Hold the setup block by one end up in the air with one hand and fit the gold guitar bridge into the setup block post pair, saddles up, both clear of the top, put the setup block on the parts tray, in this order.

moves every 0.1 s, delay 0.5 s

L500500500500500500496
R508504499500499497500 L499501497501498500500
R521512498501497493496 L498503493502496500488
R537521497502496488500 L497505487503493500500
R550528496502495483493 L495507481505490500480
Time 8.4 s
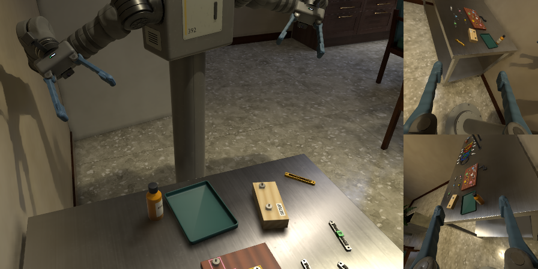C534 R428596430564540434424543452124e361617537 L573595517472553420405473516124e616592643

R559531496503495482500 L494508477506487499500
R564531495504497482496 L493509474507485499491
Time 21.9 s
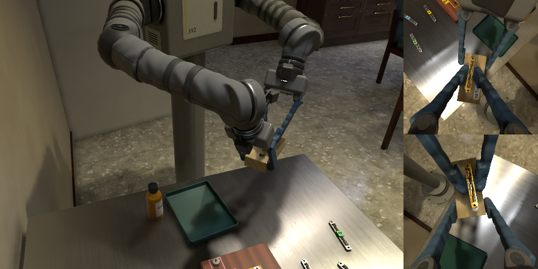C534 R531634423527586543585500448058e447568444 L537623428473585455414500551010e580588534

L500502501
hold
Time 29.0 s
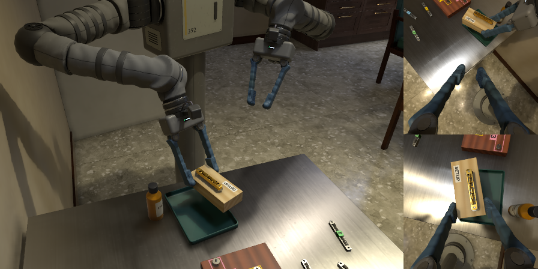C534 R494639410530586459419500441058e394571455 L532610450474584452413501549027e595584544

hold
hold
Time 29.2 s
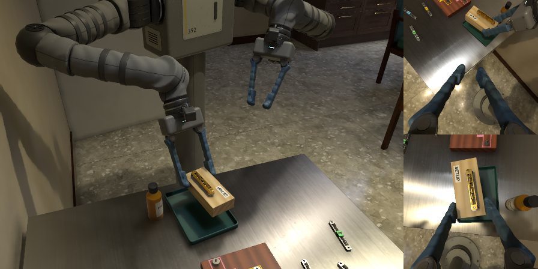C534 R491641410525586456413500451058e394571455 L532610450474584452413501549027e595584544

hold
R500507500e502499499
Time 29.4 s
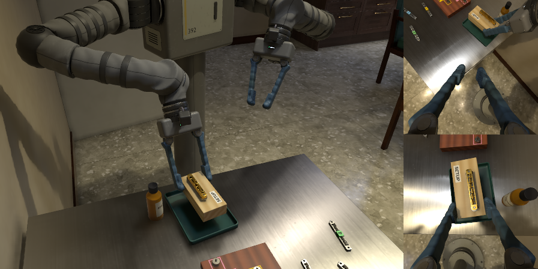C534 R489643409522586454410500456058e394572455 L532610450474584452413501549027e595584544

R501515500
R501519500
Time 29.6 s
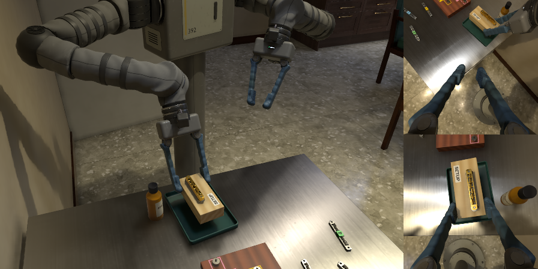C534 R489644409522586454410500457058e394572455 L532610450474584452413501549027e595584544

R501518500499501499500
R500515500
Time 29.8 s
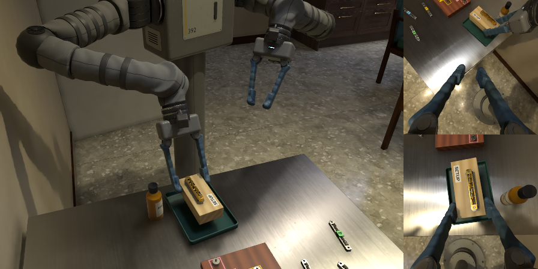C534 R489644409522586454410500457058e394572455 L532610450474584452413501549027e595584544

R500511501
R500507500
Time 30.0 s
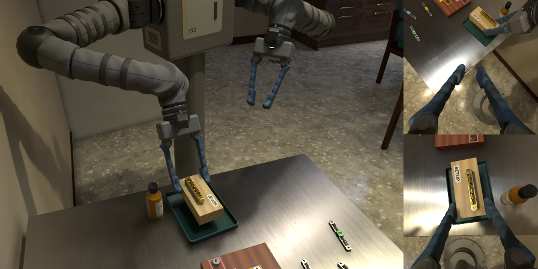C534 R489645409522586454410500457058e394572455 L532610450474584452413501549027e595584544

hold
hold
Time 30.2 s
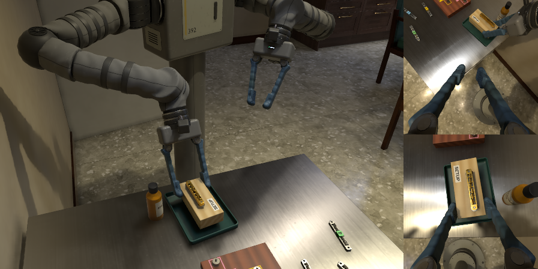C534 R489649409522586454410500457058e395573455 L532610450474584452413501549027e595584544

hold
R500501500500500500517
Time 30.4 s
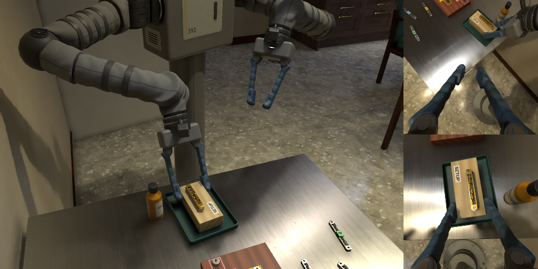C534 R489651409522586454409500458058e395574455 L532610450474584452413501549027e595584544

hold
hold
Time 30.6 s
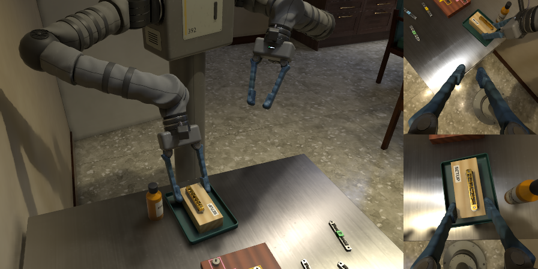C534 R489652409522586453409500458058e395574455 L532610450474584452413501549027e595584544

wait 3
R500498501
R502489501
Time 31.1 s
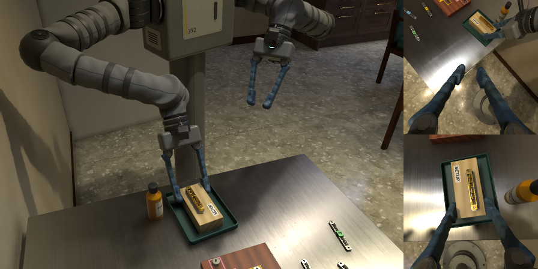C534 R489652409522586453409500458058e396574455 L532610450474584452413501549027e595584544

R505477502
R512464504
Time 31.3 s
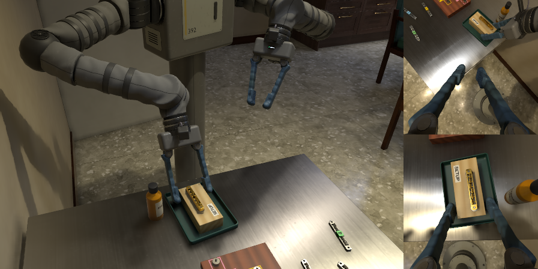C534 R489652409522586453409500458076e396574455 L532610450474584452413501549027e595584544

R518455506
R523451508
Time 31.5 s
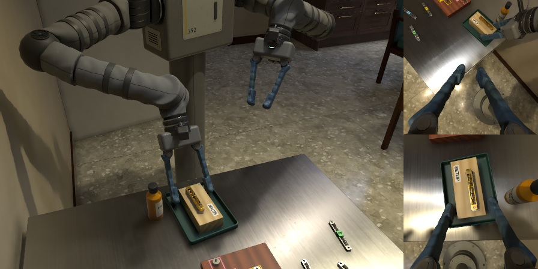C534 R489652409522586453409500458076e396574455 L532610450474584452413501549027e595584544

R526452509e520481490
R523460508501500501500
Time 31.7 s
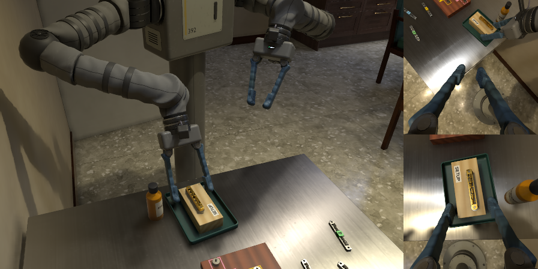C534 R489650409522586453409500458076e395573455 L532610450474584452413501549027e595584544

R519469507
R512481504
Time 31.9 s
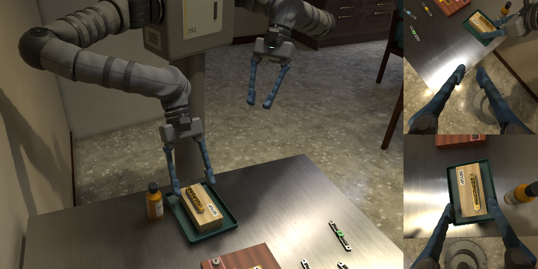C534 R491645410522585453409500458076e396573455 L532610450474584452413501549027e595584544

hold
hold
